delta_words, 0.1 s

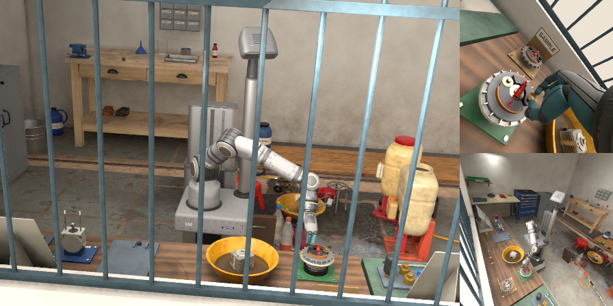R 319 898 1527, 0 100 0, -7 0 -100, 8, tips 15 25 90, 15 52 92, 5 38 54. Base. Camera 1796, 2 35 94, 100 -5 0

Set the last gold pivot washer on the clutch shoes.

R left 1 down 4 close 8t500504498i501497499m500500500 B500500500
